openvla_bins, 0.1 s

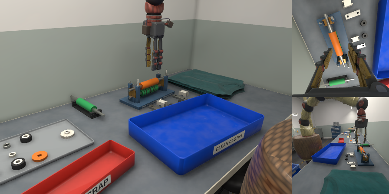R 28 -147 1009, -2 92 39, 54 34 -77, 50. Base. Camera 434, 2 -92 -39

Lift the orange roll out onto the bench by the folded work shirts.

126 133 133 127 121 126 97 128 128 128
